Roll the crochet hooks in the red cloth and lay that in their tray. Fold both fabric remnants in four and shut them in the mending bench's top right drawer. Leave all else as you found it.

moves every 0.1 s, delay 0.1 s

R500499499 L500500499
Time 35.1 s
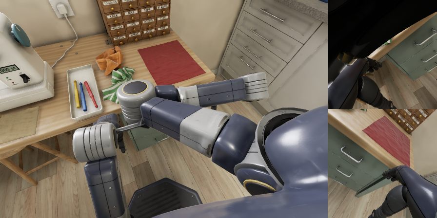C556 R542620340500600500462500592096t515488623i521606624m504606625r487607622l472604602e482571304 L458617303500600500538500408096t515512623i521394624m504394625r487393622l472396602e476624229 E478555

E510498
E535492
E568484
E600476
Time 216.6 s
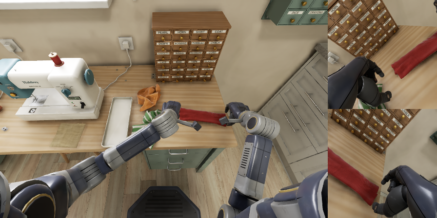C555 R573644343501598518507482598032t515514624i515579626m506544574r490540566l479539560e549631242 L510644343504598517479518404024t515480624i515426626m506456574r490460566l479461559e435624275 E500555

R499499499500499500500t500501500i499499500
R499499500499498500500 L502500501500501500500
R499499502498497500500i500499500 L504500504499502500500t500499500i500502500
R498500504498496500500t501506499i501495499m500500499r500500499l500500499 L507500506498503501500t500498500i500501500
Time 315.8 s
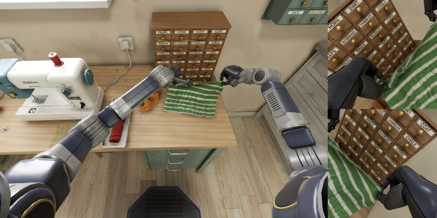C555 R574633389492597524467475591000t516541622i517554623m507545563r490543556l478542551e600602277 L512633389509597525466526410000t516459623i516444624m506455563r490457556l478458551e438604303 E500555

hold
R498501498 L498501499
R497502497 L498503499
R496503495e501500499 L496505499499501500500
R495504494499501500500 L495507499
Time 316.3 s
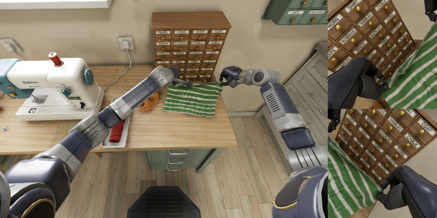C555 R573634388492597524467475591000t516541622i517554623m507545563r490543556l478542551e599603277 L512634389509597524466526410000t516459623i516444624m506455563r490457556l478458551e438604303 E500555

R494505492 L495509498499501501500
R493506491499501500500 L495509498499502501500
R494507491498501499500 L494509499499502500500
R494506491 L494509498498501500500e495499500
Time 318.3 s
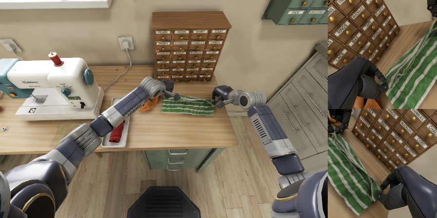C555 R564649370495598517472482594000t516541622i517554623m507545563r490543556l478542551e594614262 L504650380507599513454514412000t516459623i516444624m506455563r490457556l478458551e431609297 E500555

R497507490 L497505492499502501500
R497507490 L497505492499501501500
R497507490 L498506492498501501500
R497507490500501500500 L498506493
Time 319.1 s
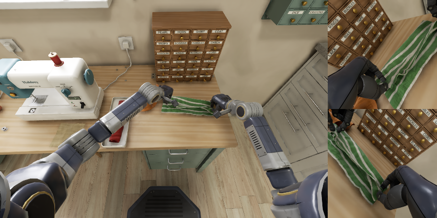C555 R562655362495598517474482595000t516541622i517554623m507545563r490543556l478542551e589620254 L502656374504600509451510413000t516459623i516444624m506455563r490457556l478458551e429612293 E500555

R498504494 L499503495499501500500
R499503495 L499501496
hold
L500500499
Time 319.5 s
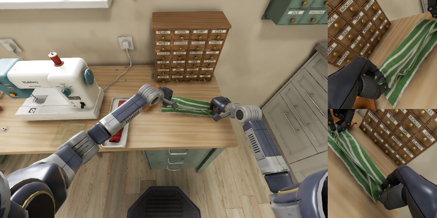C555 R562657360495598517474483595000t516541622i517554623m507545563r490543556l478542551e587621251 L502657372504600508450509414000t516459623i516444624m506455563r490457556l478458551e429613292 E500555

hold
hold
L499499499
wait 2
R500500499501501500500 L499499498
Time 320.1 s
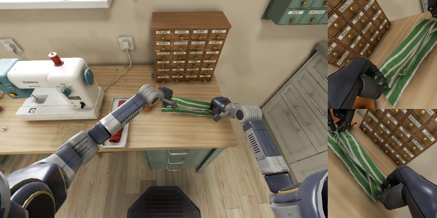C555 R562657360495598517474483595000t516541622i517554623m507545563r490543556l478542551e587621251 L502657372504600508450509414000t516459623i516444624m506455563r490457556l478458551e429613292 E500555

R500500498502501500500 L499500497501500499500
R499500497503501500500 L498501496503500499500
R499500496504501501500 L497501495504499498500
R499501496504502501500 L498501495504499498500e496505491
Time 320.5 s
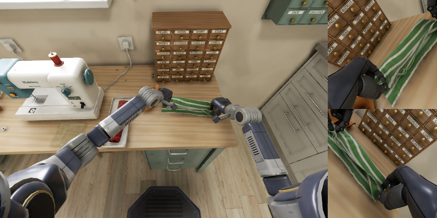C555 R562658359495598520476479595000t516541622i517554623m507545563r490543556l478542551e585622249 L502658371505599510451512414000t516459623i516444624m506455563r490457556l478458551e428614290 E500555

R499502496505502501500 L498501494504499498500
R499502496505502501500 L497501495504499498500
R500502496505502501500 L498502494504499497500
R500502497505501501500 L498502495505499497500
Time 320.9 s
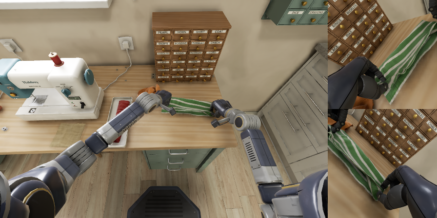C555 R562659358494596527479472594000t516541622i517554623m507545563r490543556l478542551e579625244 L501658370509598516453518414000t516459623i516444624m506455563r490457556l478458551e427617285 E500555

R499503497505501501500 L498503495505499498500
R499503496505501501500 L498503496504499498500
R499503497504501501500 L499503496503500498500
R499503497503501501500 L498503497503500498500
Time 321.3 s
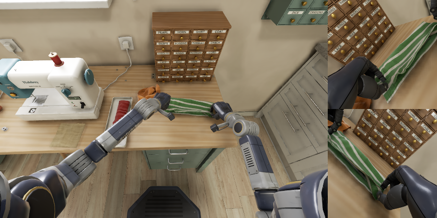C555 R562660358493594534481465592000t516541622i517554623m507545563r490543556l478542551e575626240 L501660368512597523455526415000t516459623i516444624m506455563r490457556l478458551e427621279 E500555

R499504497503500500500e503498495 L499504497503500499500
R500504497503500500500e508496495 L499504498502500499500
R500503498503500501500e510496496 L499504498
R499502498e510496498 L499502498501500499500
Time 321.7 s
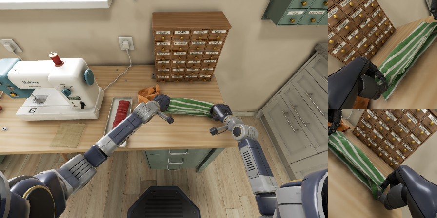C555 R561662357492592538482461590000t516541622i517554623m507545563r490543556l478542551e576626237 L500662368514596526455529416000t516459623i516444624m506455563r490457556l478458551e427623276 E500555

R500502498501500500500e510496499 L499501499
L499500499501500500500
hold
hold
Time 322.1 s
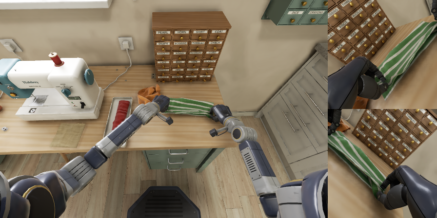C555 R561663357492591540482460590000t516540622i517554623m507545563r490543556l478542551e579624236 L500662368514595527455530416000t516459623i516444624m506455563r490457556l478458551e427623274 E500555

R499499499
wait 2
R500498498 L499499498t501489496i502511496
R500498497e507497499 L498499497t501490497i502509497
R500498496t501506498i501495499m500500502r499499502l500499501e510495499 L498499496t500495498i501506498m500500502r500501501l500501501
R500497496t499496501i499505501m500499507r500499503l501497503e509496499 L498499497t500503500i500499500m500501504r500502506l501502505
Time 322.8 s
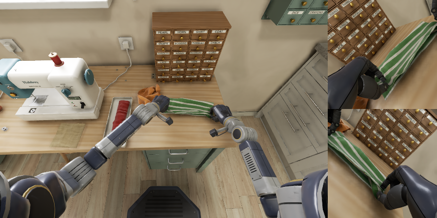C555 R561662356492591540482460590000t516540622i517554623m507545563r490543556l478542551e580624236 L500662367514595527455531416000t516459623i517444624m506455563r490457556l478458551e427623274 E500555

R500497496t499489502i498511502m500499506r500498508l501498507e507496499 L498499497t499512501i498491501m500501509r500501506l501503506
R500498497t499489502i498510502m499499508r500499505e507496499 L498499497t499510501i498493501m500501506r500501504l501502506
R500498497t500487501i499511501l500500504e507496499 L498498497t500513501i499489501r500500502
R500498497i500507501r500500502l500500502e507497499 L498499497m500500502r500500502
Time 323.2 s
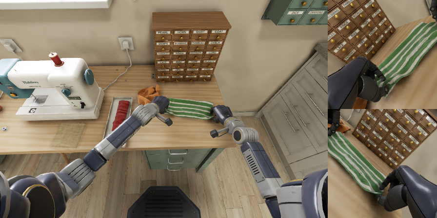C555 R562662355492591540482460590006t515532624i515563625m507544570r490541562l479539557e584622235 L499662366514595527455531416006t515468624i515438625m506457570r490459562l479461557e427624272 E500555

R500498497m500500502 L499499497t500505500m500500502l500500502
R499499498t500499500r500500502 Lm500500502r500500502
Lm500500502
Rr500499501 Lr500501501
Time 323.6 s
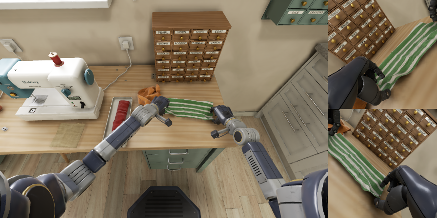C555 R562661355492591540482459590017t515524624i515569626m506543574r490541565l478539559e585621235 L499662365514595527455531416017t515475624i515431626m506457573r490459565l479461560e427624272 E500555

Rr500499501 Lr500501501
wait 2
R500499498 L499499498
R500499496e507496498
R501498494e510494497 L498498496
R501497493e509494496 L498497495
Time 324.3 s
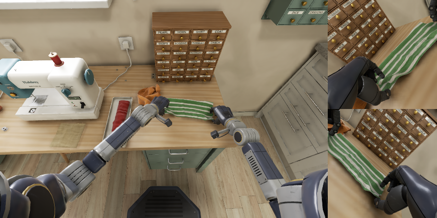C555 R562661354492591540482460590017t515525624i515569626m506543574r490540566l479539559e586620234 L499662365514595527455531416017t515476624i515431626m506457574r490460566l479461560e427624271 E500555

R501495492e507494495 L497495494
R501493493e507494495 L497493494
R501493494e507495497 L496493494
R501492496t500499500i500501499e508495499 L497492494t500501500i500499500
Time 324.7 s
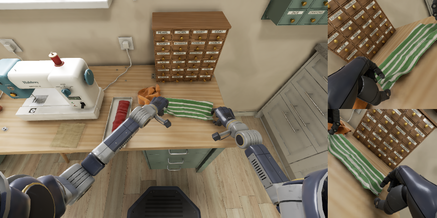C555 R562659351492591540482459590017t515525624i515569626m506543574r490540566l479539559e590618232 L498660363514595527455531416017t515476624i515431626m506457574r490460566l479461560e427625269 E500555

R500490498496500499500e510495506 L497490496497497501500
R499488500492500499500t500497500i500502500e513494514 L497488496494494502500t500502500i500498500
R499486502490499498500t500498500 L497485497494493502500t500502500
R500484503490499498500t500497500i499502500 L497484497494493503500t500503500i499498500
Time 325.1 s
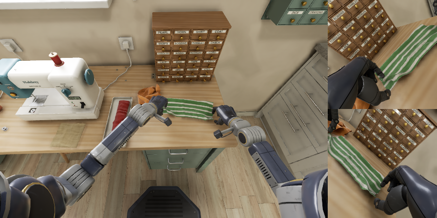C555 R563655350493594534481465592019t515523624i516570625m506543575r490540566l479539559e594615234 L497656361512596524458526413019t515477624i515430626m506457574r490460566l479461560e427625269 E500555

R499481503490500498500 L496481497493493503500
R499480503490500498500t500498500i500502500 L496479497493492502500t500502500i500498500
R499480504490500498500 L497480498494493502500
R499481504492500498500t500499500i500502500 L497482498495495502500t500502500i500498500
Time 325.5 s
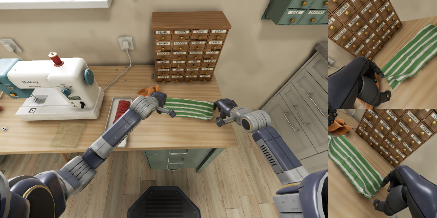C555 R563648351496598519480480596022t515521624i515573625m506543575r490540566l479539559e599612244 L495648360506599515468516407022t515479624i515428626m506457574r490460566l479461560e428623276 E500555

R499485504494500499500t500499500 L497485499496496502500
R499490503496500499500 L498489499497497501500
R499494501 L499494499
hold
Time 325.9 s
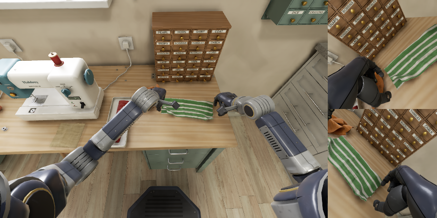C555 R563642353498600509480491597024t515520624i515574625m506543575r490540566l479539559e604608254 L494642359503600509474509404025t515481624i515426626m506457574r490460566l479461560e428620282 E500555

hold
hold
R498502500500499500500t500503500i500498500m500500499 L501501500t500499500i500501500e498496505
R496503501t501507499i501493499m500500498r500500499l500500499 L504503501499501501500e499495507
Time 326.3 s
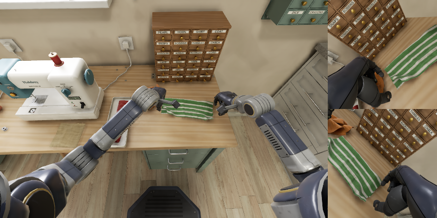C555 R563641353498600509479491597024t515520624i515574625m506543575r490540566l479539559e604607254 L494642359503600509474509404025t515481624i515426626m506457574r490460566l479461560e429620282 E500555

R494505503499499500500t500501500i500499500m500500499r500500501l500500501 L507505502499502501500t501494499i501506499l500500499
R493507504499498499500t500505499i500495499m500500499r500500499l500500499 L511508502499503500500t500497500i500504500l500499500
R492508505499498499500t499500501i499499501m500500501r500500501l501500501 L513509504499504500500t500498500i500503500
R492509505499498499500t500502500i500498500l501500500 L513509504499504501500t500494499i500507498m500500498r500500498l501500498
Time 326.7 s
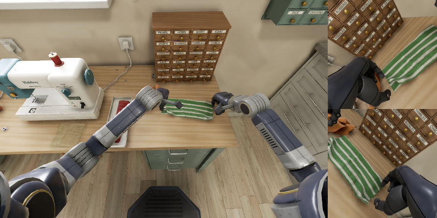C555 R560645355498600507477492597017t515525624i515570625m506543573r490540565l478539559e603608256 L498645361502600507471507405019t515477624i516430625m506457574r490460566l478461560e429618285 E500555

R491509505499497500500t501507499i501493499m500500499r500500498l500500499 L513509504499504501500t500497500i500503500m500500501r500500501l501500500
R491509505498497500500t500504500i500496500m500500501r500500501l500500501 L513509503499504500500i500503500r500500501
R492509505498497499500r500500501l500500501 L511508503499504500500t500499501l500500501
R493509504499497499500t499501501i499499501r500500501 L510509503498504500500t500498500i500504500
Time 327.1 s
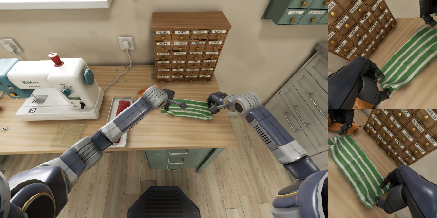C555 R557649357498600505473495596010t515529624i516565625m506543573r490540566l479539559e602608261 L504649363501600505465505407014t515474624i516434625m506457574r490460566l479461559e432616289 E500555

R494509503499498499500t500503500i500496500 L509509502498504500500t500496500
R494509503499498500500i500496499m500500499r500500499l500500499 L509508502499504501500t500496500i500504500
R494508503499497500500t500502500i500497500m500501500r499500500 L507508501499504501500i500504500
R496507502498497499500t500502500i500498500r499500500 L506508501499505500500t500497500i500504500
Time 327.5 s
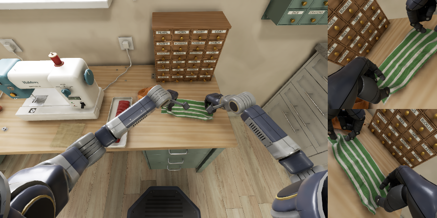C555 R554653359499600503469497595007t515531624i516562625m506543574r490540566l479539559e601608264 L508653364500600502459502409008t515470624i516438625m506457575r490460566l479461560e434615292 E500555

R496507501t501507498i501493498m500500498r500500498l501500499 L503508501499504500500t500497500i500504500
R497508500499498500500t500504500i500496500m500500501r501500500l501500500 L502507500499504500500t500496500
R497508499499498500500m500500501 L501507499t500496500
R499507499t499497501i499503501r500500501l500500501 L501507499500501500500t500499500i500502500m500500499
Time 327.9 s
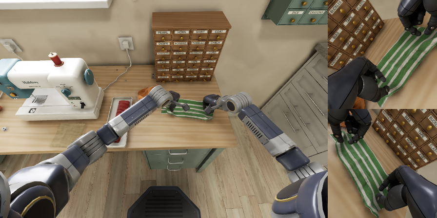C555 R553657360500600500466500594000t516536623i516558625m506543574r490540565l479539559e600607266 L510657364500600500453500412002t515466624i516442625m506457575r490460566l479461560e435614293 E500555

R499507499t500506498i501494498m500500499r500500499l500500499 L501507498t500494498i501507498m500500498r500500498l500500499
R499506499t500501500i500499500m499500500r500500501l500500501 L500507498t500499500i500502500m500499500r499500500l500501500
R498506499t501505499i501495499m500500499r500501500l500500499 L500507499t500493498i501506498m500500499r500500499l500500499
R499506499t501508497i501492497m500500497r500501498l500501498e500500502 L500506500t500502501i500498501m500500501r500500501l500500501
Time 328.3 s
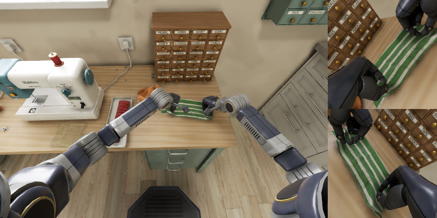C555 R553660360500600500466500594000t515538623i516556625m506544574r490540566l479539559e599608266 L510660364500600500453500412000t515463623i516446625m506456574r490460565l479461559e436614292 E500555

R499505499t501514495i502486494r500500497l501500497 L499505499i499496501
R499504499t500498501i500502501m500500501r500500501l500500501 L499505499
R499503499t500498501i500502501m500499500r499500500l500500501 L499503499
R499502499m500500498r499500499l500501499 L499502499i500499500
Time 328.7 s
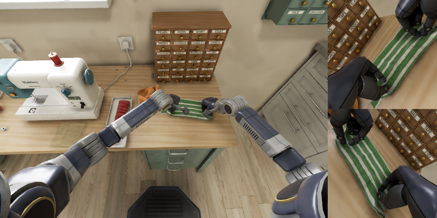C555 R552663360500600500466500594000t515540623i517553624m506544573r490540565l479539558e599608266 L510663364500600500453500412000t515464624i516443625m506457574r490460566l479461560e436615292 E500555

Rt499497501i499504501m500500502r500500501l500500501
Rm500500502
hold
Rm500500501
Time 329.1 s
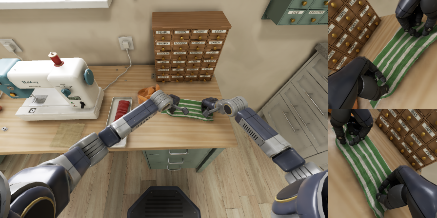C555 R552663360500600500466500594000t515537624i516557625m506543574r490540565l478539559e599609266 L510663364500600500453500412000t515464624i516443625m506457574r490460566l479461560e436615292 E500555

hold
Rt500499500
hold
R500499500 L500499500
hold
R500499501 L499499501
R499499502 L499499502
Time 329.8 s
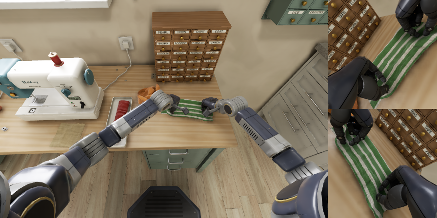C555 R553663360500600500466500594000t515536624i516557625m506543574r490540566l478539559e599609267 L511663364500600500453500412000t515464624i516443625m506457574r490460566l479461560e437615292 E500555

R499499503 L500499502
R500499503 L500500502
R500499503 L499499502
R500499503 L500499502
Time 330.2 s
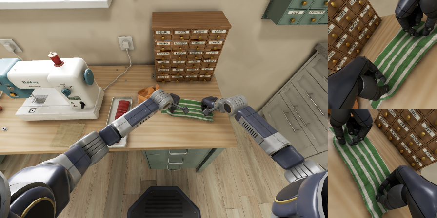C555 R553663362500600500466500594000t515536624i516557625m506543574r490540566l478539559e599608268 L511663366500600500453500412000t515464624i516443625m506457574r490460566l479461560e437614293 E500555

R500499503 L500499503e500495506
R500499503 L500499503
R499499503 L499499502
R499499502 L500499502
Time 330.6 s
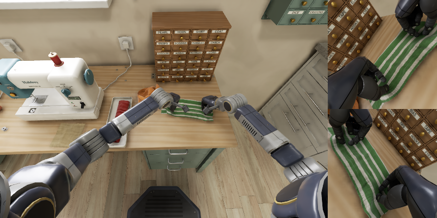C555 R553663363500600500466500594000t515536624i516557625m506543574r490540566l478539559e599608269 L511663367500600500453500412000t515464624i516443625m506457574r490460566l479461560e437613294 E500555

R500499502 L500499502
R500500502 L499499502
R500500501
R499499501 L499500500
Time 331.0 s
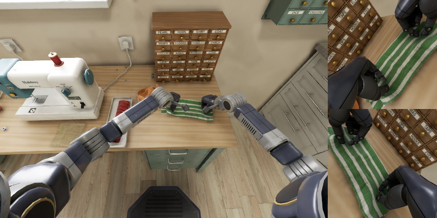C555 R553663365500600500466500594000t515536624i516557625m506543574r490540566l478539559e598607271 L511663369500600500453500412000t515464624i516443625m506457574r490460566l479461560e437612295 E500555

hold
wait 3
R499500498 L499500499
hold
R499501499 L499501499
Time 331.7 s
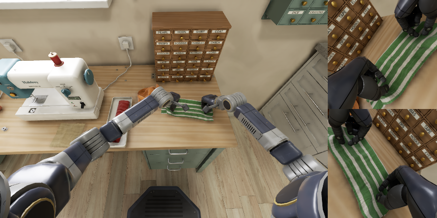C555 R553663365500600500466500594000t515536624i516557625m506543574r490540566l478539559e598607271 L511663369500600500453500412000t515464624i516443625m506457574r490460566l479461560e438612295 E500555

hold
Rt501505499i501496499m500500499r500500499
Rt501509497i501491497m500500497r500500497l501500497
Rt501509497
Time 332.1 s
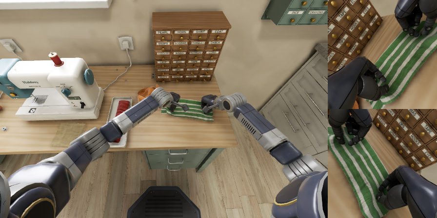C555 R553663365500600500466500594000t515537624i516557625m506543574r490540566l478539559e598607271 L511663369500600500453500412000t515464624i516443625m506457574r490460566l479461560e438612295 E500555

Rt501505498m500500497r500500497 Lt499500500
Rt501503499i501497499m500500497r500500497l501500498
Rm500500497l501500498
Ri500498499m500500497r500500497l500500498 Lt500499500
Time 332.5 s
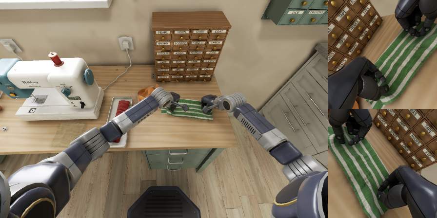C555 R553664365500600500466500594000t515541622i517552624m506544570r490540562l479539556e598607271 L511663369500600500453500412000t515464624i516443625m506457574r490460566l479461560e438612295 E500555

Rt500502499m500500497l500500498
Rt500502500m500500497r500501497l500501498 Lt500499501
R500499500m500500497 L500499500
R500499502t501503499i501497499m500500497l500501499 L500500501
